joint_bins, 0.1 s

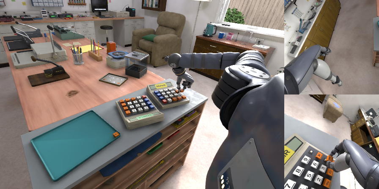R joints 96 118 -108 101 57 -101 130, 140 -699 71, 2 1 -100, -83 -55 -2, 7, tips 14 30 124, 15 61 125, 7 45 63, -10 43 56, -22 42 51. L joints 87 51 -60 120 68 -99 61, 504 197 294, 0 0 -100, -100 0 0, 96, tips 15 12 123, 21 -106 124, 4 -106 125, -13 -107 122, -28 -104 102. Torso joints 616. Base. Camera 255 123 534, 13 -83 -55, -98 -19 6

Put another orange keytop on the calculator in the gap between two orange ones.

131 131 127 126 132 134 126 0 128 128 128 128 128 128 128 128 128 128 128 128 128 128 128 128 128 128 128 128 128 128 255 128 128 128 128 128 128 128 128 128 128 128 128 128 128 128 128 128 128 128
